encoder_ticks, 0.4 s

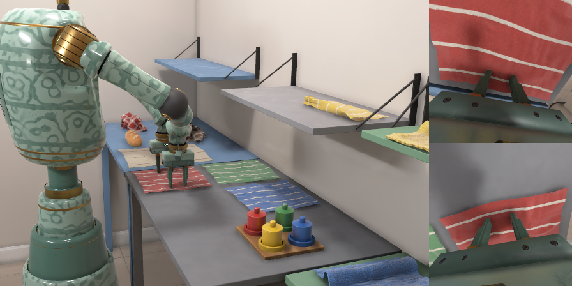R joints 62 16 -103 80 -139 77 146, 394 -63 796, -2 1 -100, -100 7 2, 42. L joints 64 24 -105 84 83 -72 -3, 401 116 794, 0 -2 -100, -100 5 0, 41. Torso joints 424. Base. Camera -147 -1671 1408, 38 89 -26, 92 -39 1
2754,2235,874,2960,466,2920,3708,42,2773,2325,849,3007,2988,1232,2019,41,424,0,0,2048

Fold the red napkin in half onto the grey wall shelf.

2748,2231,874,2947,467,2914,3703,42,2767,2320,850,2993,2986,1238,2010,41,423,0,0,2048
